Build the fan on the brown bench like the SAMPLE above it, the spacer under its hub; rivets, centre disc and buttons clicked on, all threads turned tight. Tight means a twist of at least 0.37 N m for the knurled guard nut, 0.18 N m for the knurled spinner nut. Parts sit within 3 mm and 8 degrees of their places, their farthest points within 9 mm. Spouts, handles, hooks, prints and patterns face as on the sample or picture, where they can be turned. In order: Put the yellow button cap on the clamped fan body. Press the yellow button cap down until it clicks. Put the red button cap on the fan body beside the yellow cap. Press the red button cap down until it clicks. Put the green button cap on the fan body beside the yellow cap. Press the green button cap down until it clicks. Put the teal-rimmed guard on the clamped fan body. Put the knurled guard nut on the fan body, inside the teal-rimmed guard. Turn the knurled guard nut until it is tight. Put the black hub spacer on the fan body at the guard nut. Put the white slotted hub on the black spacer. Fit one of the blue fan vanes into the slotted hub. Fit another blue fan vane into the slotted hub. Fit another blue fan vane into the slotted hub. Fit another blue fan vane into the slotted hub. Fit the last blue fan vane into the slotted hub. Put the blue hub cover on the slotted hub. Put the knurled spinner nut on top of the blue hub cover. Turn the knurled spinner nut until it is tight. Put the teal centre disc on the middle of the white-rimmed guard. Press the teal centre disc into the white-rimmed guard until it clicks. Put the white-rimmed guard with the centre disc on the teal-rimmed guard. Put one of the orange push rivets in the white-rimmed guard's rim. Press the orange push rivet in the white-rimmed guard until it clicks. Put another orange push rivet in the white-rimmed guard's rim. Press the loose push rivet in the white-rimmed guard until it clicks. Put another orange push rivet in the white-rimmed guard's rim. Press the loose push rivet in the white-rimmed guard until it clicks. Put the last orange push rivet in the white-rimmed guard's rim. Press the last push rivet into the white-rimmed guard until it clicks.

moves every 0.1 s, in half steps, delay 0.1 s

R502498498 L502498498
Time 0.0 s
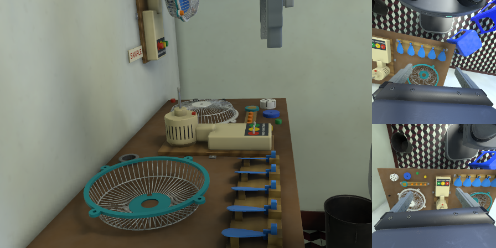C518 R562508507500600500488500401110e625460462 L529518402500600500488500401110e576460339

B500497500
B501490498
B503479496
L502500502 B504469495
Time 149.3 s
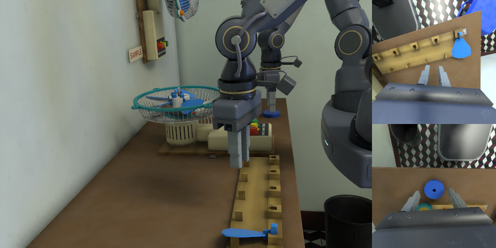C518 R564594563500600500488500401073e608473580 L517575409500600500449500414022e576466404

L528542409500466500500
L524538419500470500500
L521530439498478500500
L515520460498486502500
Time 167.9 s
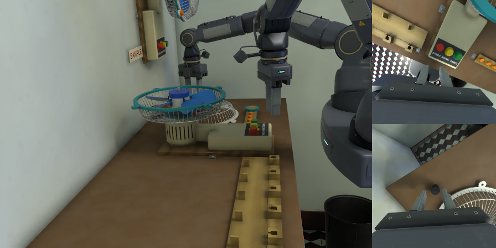C518 R499593619500600500580500440040e573520596 L548573484500600500487500599028e558469421

R499496496
R501498496
hold
hold
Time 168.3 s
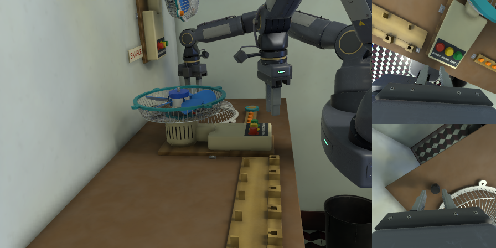C518 R499593619500600500580500440040e572520596 L548573484500600500487500599028e558469421

R505510497500498500500
R509522495
R507528495
R505524497
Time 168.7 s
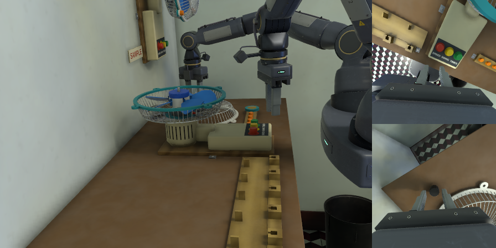C518 R500596618500600500580500441040e573521596 L548573484500600500487500599028e558469421

R502514498
hold
R500498498
R500498498502500500479
hold
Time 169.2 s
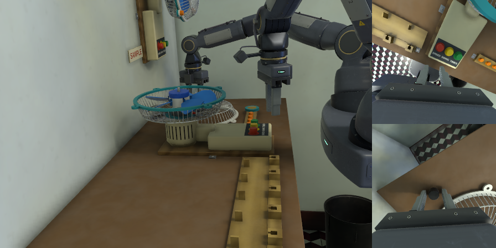C518 R500599618500600500580500441040e573522597 L548573484500600500487500599028e558469421

hold
hold
hold
hold
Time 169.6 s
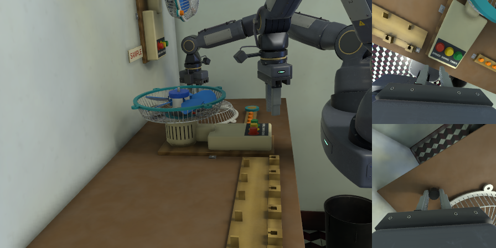C518 R500599618500600500580500441026e573522597 L548573484500600500487500599028e558469421

hold
R502496498500500500492
hold
R500498498
hold
R503494496
R505478497
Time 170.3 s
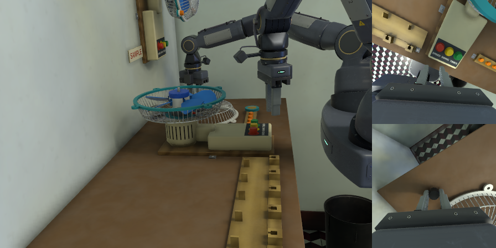C518 R499599618500600500580500441026e573522597 L548573484500600500487500599028e558469421

R509464493500496502500
R528460476500488502500
R552462458500480500500e556448518
R572464445500472498500e570442518
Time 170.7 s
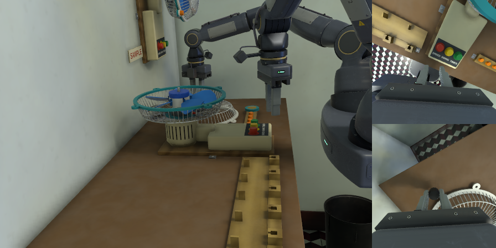C518 R506591614499600501585501448026e581513599 L548573484500600500487500599028e558469421

R582464437500468498500
R584464433498466500500
R584464433498466500500
R579460426498464500500
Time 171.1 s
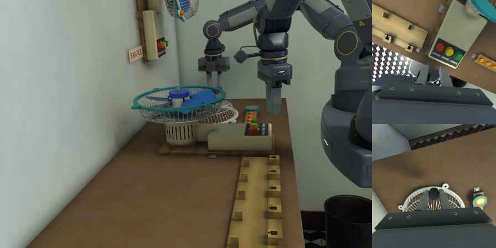C518 R524584600499600501596501471026e598497599 L548573484500600500487500599028e558469421

R566456420498464500500
R539450413500466498500
R510446406500468498500e504472478
R484446404498468500500
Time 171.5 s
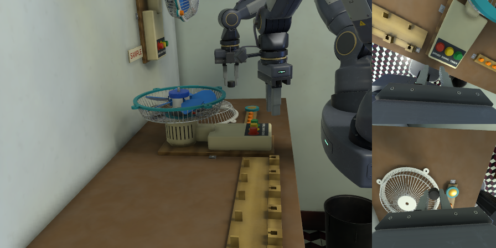C518 R533573581500600501600500497026e605487594 L548573484500600500487500599028e558469421

R467450407498472500500
R455456407500474500500
R449460404500474500500
R447468406500476500500
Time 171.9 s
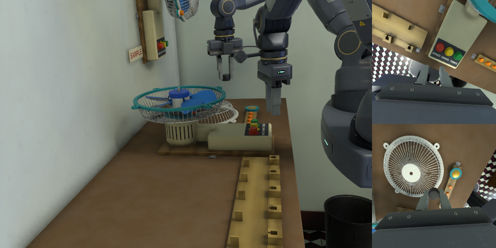C518 R525565563500600501599500516026e598486591 L548573484500600500487500599028e558469421

R443474407500476500500e419524474
R441478407500476502500e416528468
R439480406500476502500e418526458
R439480406500476500500e418524446
